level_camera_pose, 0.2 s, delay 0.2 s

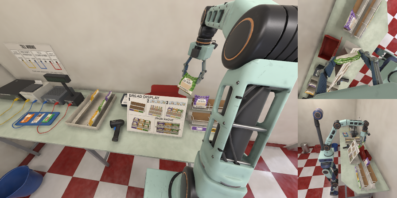R 254 322 518, -1 100 -3, 60 -2 -80, 88. Base. Camera 727, 0 70 72, 100 0 0
R563580379499600497560498420088 B500500500

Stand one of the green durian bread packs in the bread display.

R578584378500600499573499432087
